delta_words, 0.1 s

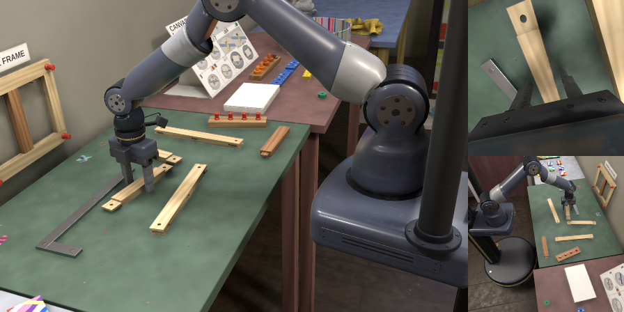R -260 601 1008, 0 100 0, 85 0 -53, 54. Base. Camera 615, -3 47 88, 100 5 0

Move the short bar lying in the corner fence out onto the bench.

R right 0 tipaway 0 close 40 B500500500
